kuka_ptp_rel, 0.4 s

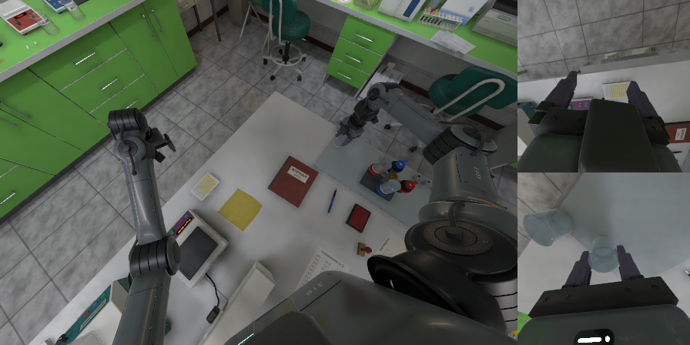R joints 34 68 -44 61 -73 -12 -7, 404 -624 68, 0 0 -100, -99 17 0, 47. L joints 45 -4 -15 67 0 -105 15, 663 146 228, 14 10 -98, 4 -99 -10, 94. Torso joints 467. Camera 208 -28 814, 31 -18 -93, -50 -86 0

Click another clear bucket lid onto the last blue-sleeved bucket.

R: PTP_REL {A1 -9.13, A2 15.08, A3 3.88, A4 13.52, A5 0.43, A6 12.30, A7 4.81}
R: GRIP(38.4)
L: PTP_REL {A1 0.10, A2 0.03, A3 0.03, A4 -0.09, A5 -0.02, A6 0.03, A7 -0.04}
